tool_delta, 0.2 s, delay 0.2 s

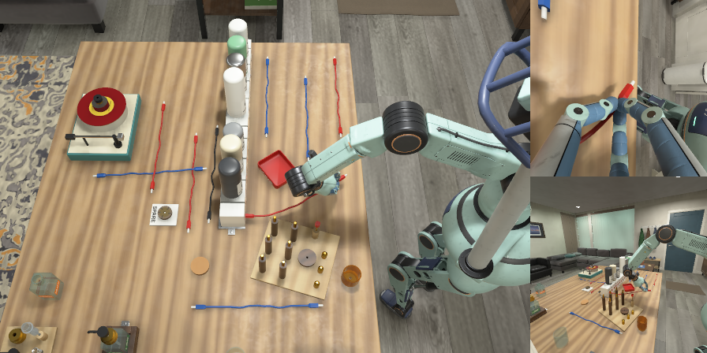R 225 1390 785, 52 74 42, 83 -33 -45, 0, tips 0 -8 147, 3 2 147, -7 6 148. Base. Camera 1469, 0 87 50, 100 0 0

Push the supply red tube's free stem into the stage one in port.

R503502496500500500520t500515490i484490486m519487485 B500500500
